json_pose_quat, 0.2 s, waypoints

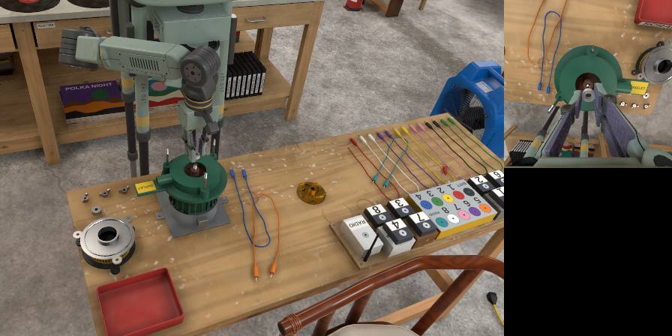R 553 -113 223, 0 1 -100, 11 -99 0, 19. Base. Camera 1357 -430 998, -62 38 -69, 41 90 13
{"arm": {"position": [0.553, -0.113, 0.223], "rotation": [0.003, -0.999, -0.054, -0.001], "gripper": 0.019}, "base": [0.000, 0.000, 0.000]}

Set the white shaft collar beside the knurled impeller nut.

{"arm": {"position": [0.534, -0.181, 0.253], "rotation": [0.002, -0.996, 0.085, 0.001], "gripper": 0.016}, "base": [-0.001, 0.000, 0.000]}
